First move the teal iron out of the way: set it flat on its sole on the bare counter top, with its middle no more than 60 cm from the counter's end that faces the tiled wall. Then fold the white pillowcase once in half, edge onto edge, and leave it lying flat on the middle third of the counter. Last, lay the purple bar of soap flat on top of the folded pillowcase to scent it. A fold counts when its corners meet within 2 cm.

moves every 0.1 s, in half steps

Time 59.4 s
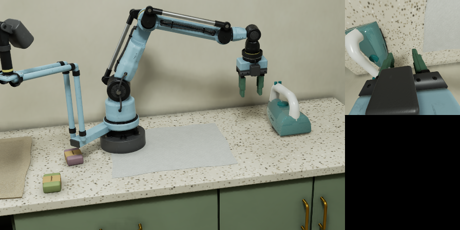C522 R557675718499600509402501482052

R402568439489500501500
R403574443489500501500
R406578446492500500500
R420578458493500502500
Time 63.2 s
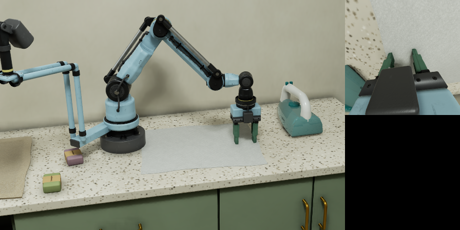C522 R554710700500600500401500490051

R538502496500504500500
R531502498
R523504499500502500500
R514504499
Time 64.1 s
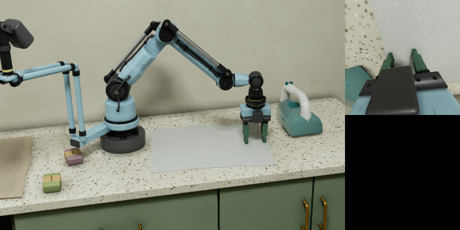C522 R561709699500600500400500492052

R504464487501508501500
R507456468501518501500
R515458433500538503500
R521470401500556503500
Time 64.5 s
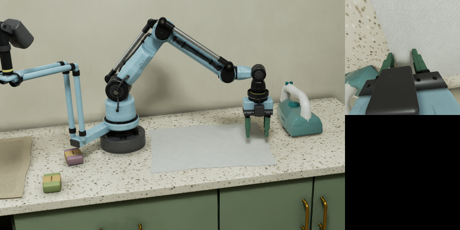C522 R562701693499600501400499506052

R526484384500568503500
R526496381500570500500
R523504390499564501500
R520512405499554501500
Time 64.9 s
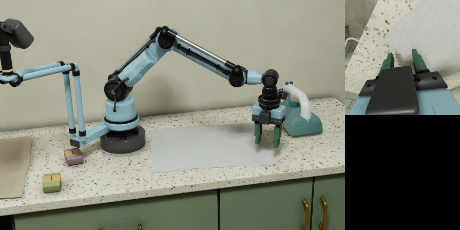C522 R567700669498600502414497550052

R515520435499536501500
R508526467500518500500
R502520489500506500500
hold
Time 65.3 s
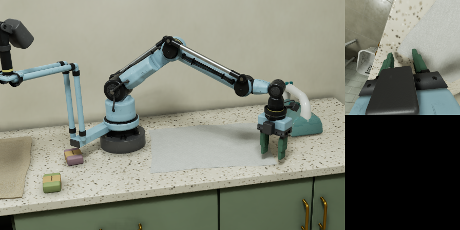C522 R570704660498600502424497565052

hold
hold
hold
R501502501
R500510500500498500500
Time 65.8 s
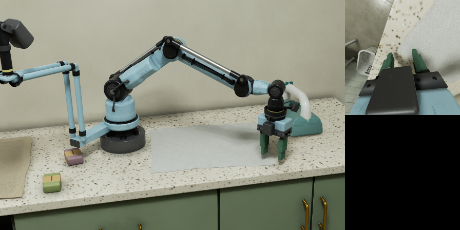C522 R570704660498600502424497565052

R499520499499496499500
R499524499499494499500
R499522499500492500500
R500518500
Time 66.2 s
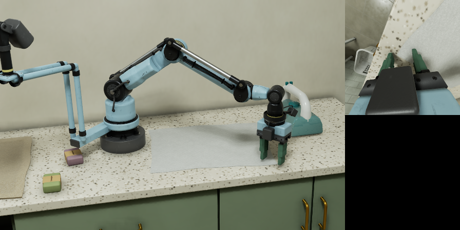C522 R569709660498600502421497561052

R500514500
R500510500
R500506500
R500506500
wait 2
R500504500500500500489
R496504502
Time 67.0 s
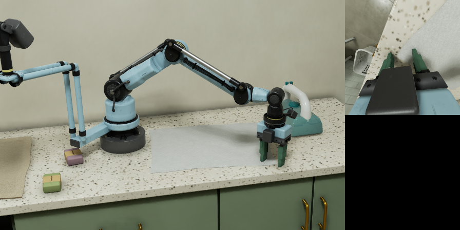C522 R569710660498600502421497561052

R492504506500500500479
R491504508
R491504508500500500477
R492504506
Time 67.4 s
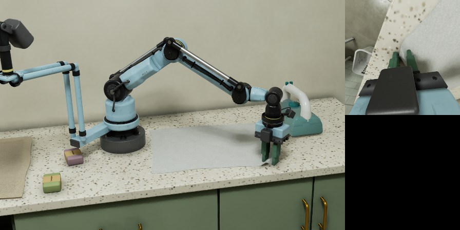C522 R568710661497600502421497561021

R492504506499500499490
R491504508
R491504508500500500495
R491506508500500500495
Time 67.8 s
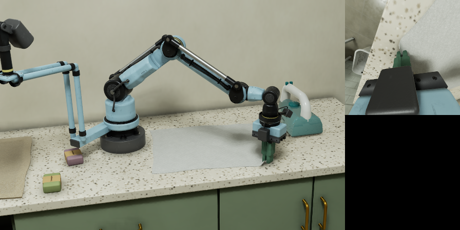C522 R566710662498600501421498561004

R491504508
hold
hold
hold
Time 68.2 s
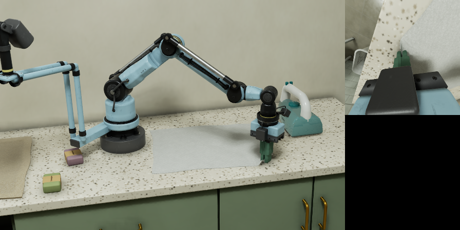C522 R565710663498600501421498561003

R495478503
R490456505
R486442506
R481436507
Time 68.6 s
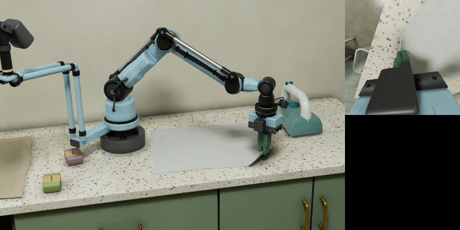C522 R563701664498600501421498561003

R466424508
R451416510
R435418509
R423428509
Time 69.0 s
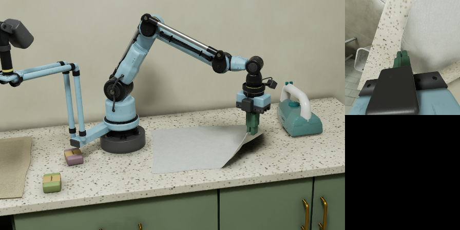C522 R550683666498600501421498561003

R413438508
R405448507500500500500
R400460504
R397472505
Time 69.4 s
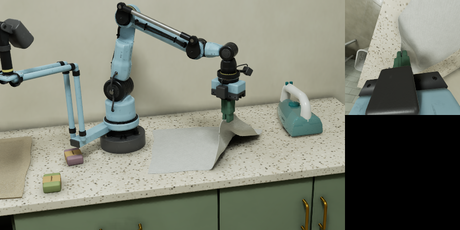C522 R532675667499600501421498561003

R393484503500494500500
R393494503500484500500
R400506502500468500500
R409514500500454500500
